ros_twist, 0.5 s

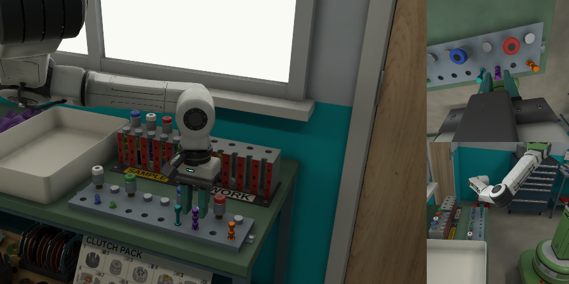R 639 -83 868, 0 0 -100, -1 -100 0, 27. Base. Camera -131 -412 1434, 84 32 -44, 36 -93 2

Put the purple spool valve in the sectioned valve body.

twist: {linear: {x: 0.000, y: 0.000, z: 0.000}, angular: {x: 0.00, y: 0.00, z: 0.00}}
gripper: {position: 0.010}
cmd_vel: {linear: {x: 0.000, y: 0.000}, angular: {z: 0.000}}
